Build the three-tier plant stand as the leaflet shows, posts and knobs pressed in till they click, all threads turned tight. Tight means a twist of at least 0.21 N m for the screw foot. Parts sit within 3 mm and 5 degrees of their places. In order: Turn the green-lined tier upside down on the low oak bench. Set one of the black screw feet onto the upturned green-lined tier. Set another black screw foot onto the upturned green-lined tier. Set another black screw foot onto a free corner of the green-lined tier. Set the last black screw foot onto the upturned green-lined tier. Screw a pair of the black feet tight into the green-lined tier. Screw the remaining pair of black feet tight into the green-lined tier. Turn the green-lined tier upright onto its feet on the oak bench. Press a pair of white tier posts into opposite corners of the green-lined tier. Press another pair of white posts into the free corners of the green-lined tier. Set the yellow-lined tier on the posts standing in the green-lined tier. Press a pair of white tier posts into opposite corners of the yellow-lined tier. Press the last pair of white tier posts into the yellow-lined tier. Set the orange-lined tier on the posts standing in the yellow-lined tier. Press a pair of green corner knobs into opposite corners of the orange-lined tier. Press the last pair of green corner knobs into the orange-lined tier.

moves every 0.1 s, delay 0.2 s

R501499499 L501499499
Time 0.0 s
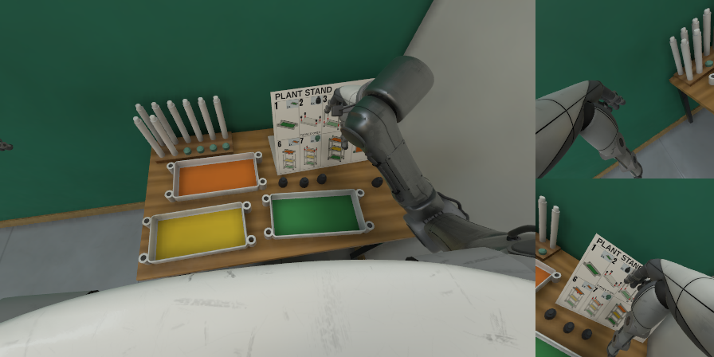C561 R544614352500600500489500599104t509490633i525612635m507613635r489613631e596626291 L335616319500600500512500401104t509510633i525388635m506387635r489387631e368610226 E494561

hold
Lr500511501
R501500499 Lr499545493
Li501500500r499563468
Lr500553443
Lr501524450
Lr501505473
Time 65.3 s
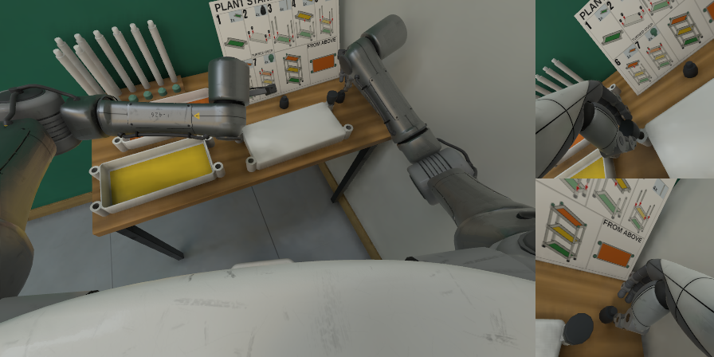C561 R563629413500600500504500600028t515528634i526572635m507573636r489543571e595610312 L476624367500600500536500407027t515474634i525431635m507431635r489454560e399576317 E494561

Lt499481495
Lt499481495
L499499499t499481495
R499498499 Lt498481495
Lt498481495
L499499500t498481495
Lt498481495
L499499499t498481495
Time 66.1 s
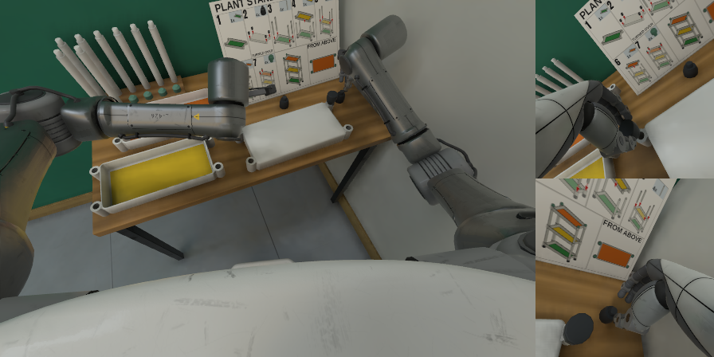C561 R563629413500600500504500600028t515528634i526572635m507573636r489543571e595610312 L476624367500600500536500407027t515474634i525431635m507431635r489454560e399577317 E494561

R499502499 L500501499500500501500t498481495
R499507499 L501506499500500502500t498481495
R499511499t501504500i500497500m500496500 L502508500t498481495
R499513500t501505500i500495500m500494500 L501508500500500501500t498481495
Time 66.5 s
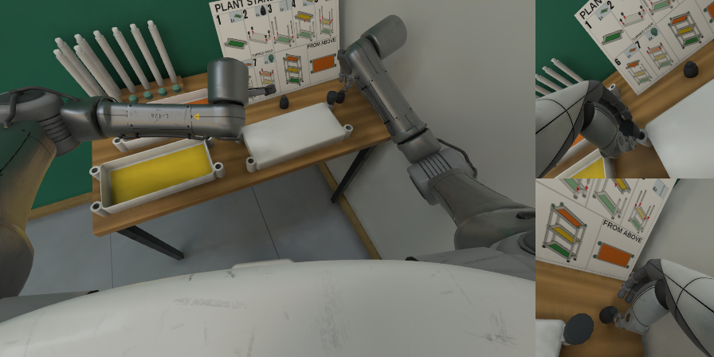C561 R563630413500600500504500600028t515528634i526572635m507573636r489543571e595611311 L475625367499600500536500407027t515474634i525431635m507431635r489454560e400577317 E494561

R499512499t501505500i500495500 L500507499t498481495
R500509499t501504500i500495500m500494500 L500506499t498481495
R500506499t501504500i500495500m500494500 L500504499500505500500t497481495
Rt501504500i500495500m500494500 L500502499500512500500t497487497i499505499m500506498
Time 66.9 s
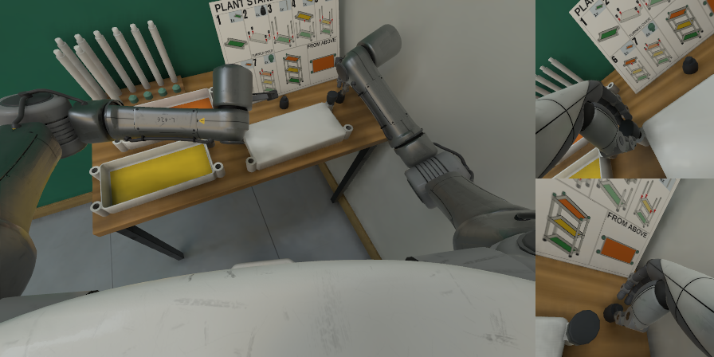C561 R563636413500600500504500600018t516534634i526567635m507567636r489543571e594613310 L476628367498600500536500407027t515474634i525431635m507431635r489454560e401579317 E494561

Rt501504500i500495500m500494500 L500502498500518500500t497485496i499506498m500507497
Rt500499500i500495500m500499500 L499502498500520500500t497483496i499508498m500508497
Ri500494500 L499502499499521500500t497481495e482489494
Rt501505499i499498499m500497499 L500502499499521500500t497481495m500509497
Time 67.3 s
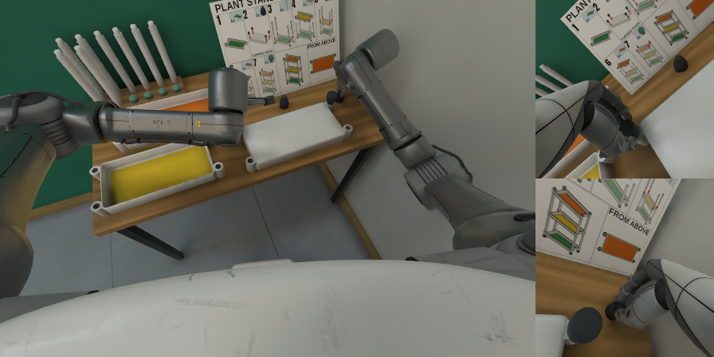C561 R563637413500600500504500600009t516536635i526562636m507561636r489543571e594613310 L476629367498600500519501402027t515474634i525431635m507431635r489454560e396577315 E494561

Rt502514496i499496498m500493497r500501498 L499502498500517499500t497481495
Rt502518495i498496498m500492497r500500497 L499502498500509499500t497481495
R500500499t502516495i499494498r500500497 L499502499t497481495i499509497
Rt502516495i498493497r500500497 Lt497482495
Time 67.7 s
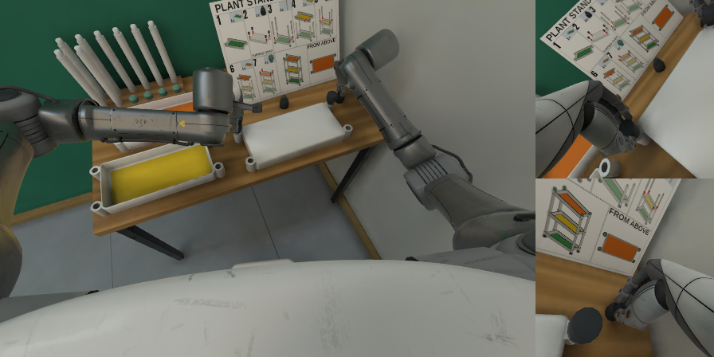C561 R563637413500600500504500600008t516536634i526560636m507560635r489544570e594613310 L476629367498600501494501400026t515474634i526431635m507431635r489454560e390573313 E494561

Rt502517494i498491496m499491495r500500497 Lt497481495
Rt502519493i498490496m499490495r500500497 Lt496481495
Rt502520493r500500497 Lt496481495
R499495500t502520493r500501497 Lt498490498i499504499m500504499
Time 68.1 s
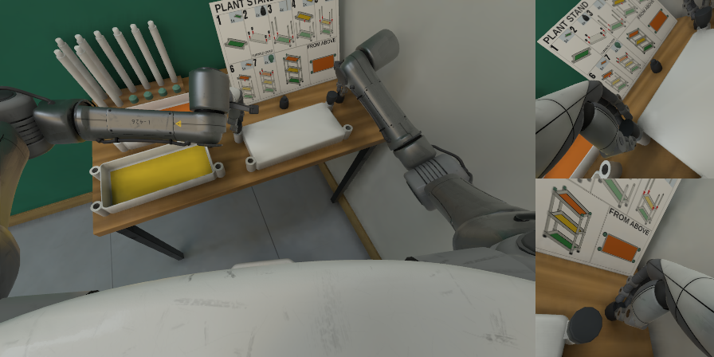C561 R563637413500600500504500600007t516537634i526561635m507560635r489544566e594613310 L476629367498600501494500400026t515474634i526432635m507431635r489454560e390573313 E494561

R499485500t502520493i497490496r500501497 L499502499500501500500t500501500i500501500m500501500
R499473498501500500500t502519493m499490495r500501497 Li500499500m500499500
R498466495501500501500t502519493r500501498
R493465488503501505500t502519493 L500495498500499500500t500500499i500499500m500499500
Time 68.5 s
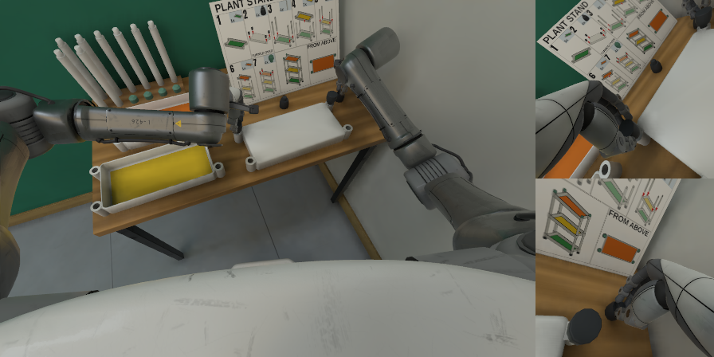C561 R563633413500600500504500600006t516538634i526560635m507560635r489545562e595611311 L476629367498600501493500400028t514476634i526431635m507431635r489454560e390573313 E494561

R486467479506502510500t502519493r500502499 L500484498t500501500i500499500m500499500
R480470470508503514500t502519493 L501477499499499497500t499504500i500495500m500494500
R476471465509503516500t502519493 L501475499498500492500t499507500i500489500m500489500r500502505e491487498
R475473464509503517500t501519493 L501480499497499487500t499505500r500501506
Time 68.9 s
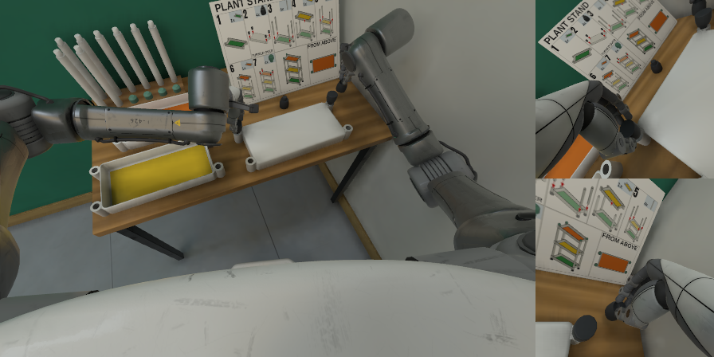C561 R559620407491599506506494600006t517538634i526561635m507560635r489546560e596614307 L476626367498600500494500400031t514477634i526429635m507429635r489454560e390571313 E494561

R476475464509502517500t501519493 L500487499496498484500t500501500i499494500r500501506
R478479467509501518500t501519493 L501492498495498482500r500501506
R480484470509499518500t501519493 L501493499495499481500
R482489473509497518500t501519493 L501493499495498481500r500501503
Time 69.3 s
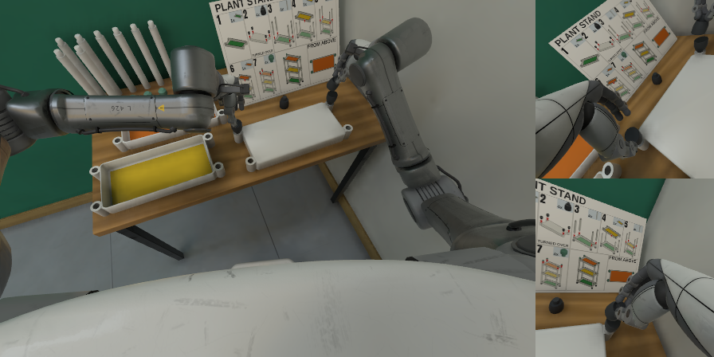C561 R549609393468593520513483598006t517538634i526561635m507560635r489547560e592624297 L478619367517598496495496400047t513481634i526419635m507418635r489455567e383570309 E494561

R484493475509495517500t501519493 L502494499495498481500
R485496477509494517500t501519493 L502494498495498481500r500500501
R487498479510494517500t501519493 L502495498496498481500
R488500480510493517500t501519493 L502494498496498481500
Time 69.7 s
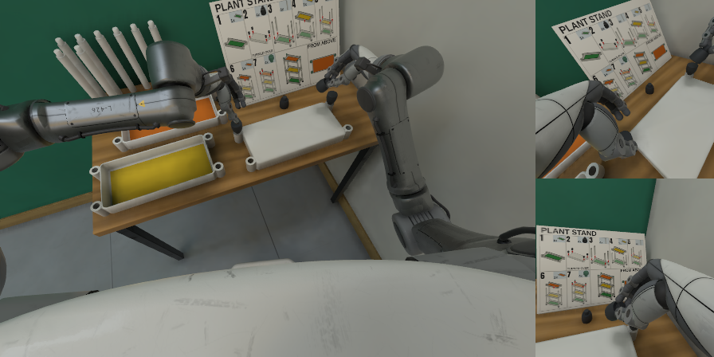C561 R541604383446579529513475596006t517538634i526561635m507560635r489547560e588633283 L480616366543590490496491401046t513481634i525419635m507418635r489457571e378575302 E494561

R488501481509492517500t501517495i498491497m500491496 L502495498496498481500e490511484
R488502482509492517500t501519493i498490496m499490495 L503495498495498481500
R489503483509492517500t501519493 L503495498495498481500
R489504483509492516500t501519493m499490495 L503495499495498480500
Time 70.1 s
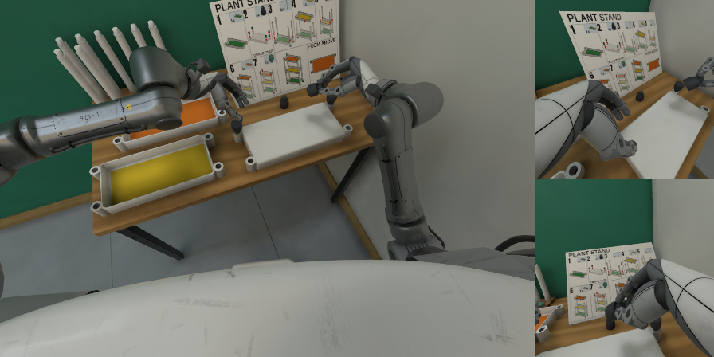C561 R535604376426560531511465593006t516538634i526561635m507560635r489547560e586639268 L482613366565575486495486401046t513481634i525419635m507418635r489456571e373580295 E494561

R489504483509492516500t501519493 L503495498495498481500
R489504484510491516500t500519493 L503496498496498481500
R489504484510491516500t500519493m500491496 L503496498496498481500
R489504484509491516500t500519493 L504496498495498481500
